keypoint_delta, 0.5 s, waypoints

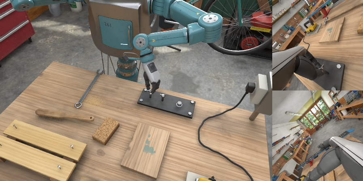R -227 270 729, 77 14 -63, -64 10 -76, 96, tips 15 -12 123, 21 106 124, 4 106 125. L 69 680 631, 0 100 -1, -55 1 83, 2, tips 20 -34 125, 16 -59 126, 6 -45 62. Camera 1609, 0 74 68, 100 0 0

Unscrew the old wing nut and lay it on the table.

R500500500 L483502451506501498494501502t498485495i502515494m500500500
